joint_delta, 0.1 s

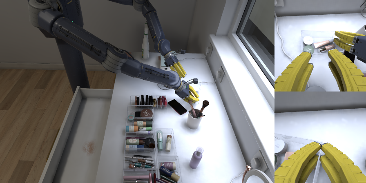R joints 72 23 -110 48 -140 22 65, 889 -252 180, 73 9 -67, 1 -99 -13, 0. L joints 83 1 -126 62 37 -23 -58, 801 -115 241, 64 -44 -63, -24 -89 38, 36. Camera 650 -1109 1031, -11 71 -69, 99 15 0

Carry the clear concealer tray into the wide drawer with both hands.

R530488418473709420351501 L502498495498510492503499
